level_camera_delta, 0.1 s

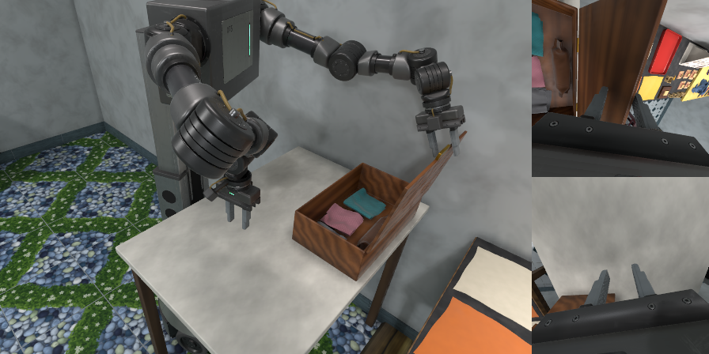R -52 630 697, 0 100 0, -83 0 55, 40. L 524 469 828, 34 88 -33, 64 -47 -61, 44. Base. Camera 822, 2 57 82, 100 -4 0

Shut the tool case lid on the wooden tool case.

R500500500 L500500500 B500500500
